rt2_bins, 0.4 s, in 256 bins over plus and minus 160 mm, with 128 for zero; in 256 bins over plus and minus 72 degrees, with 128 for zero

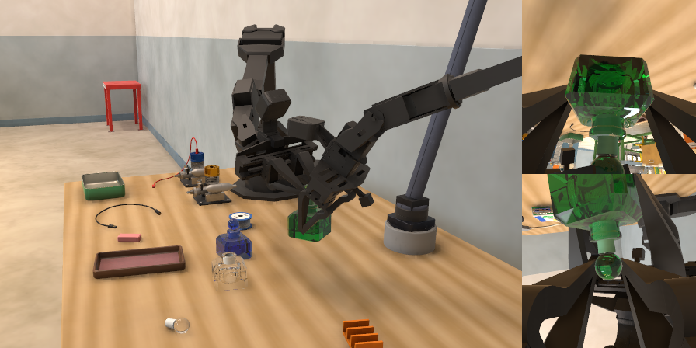R 287 61 179, -9 95 -30, -99 -7 8, 20. L 283 67 125, 25 -45 -86, 87 50 -1, 55. Camera 720 713 413, -46 -85 -26, -88 47 0

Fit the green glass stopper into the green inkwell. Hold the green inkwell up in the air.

0 127 128 122 128 128 128 215 128 127 129 128 128 128 83
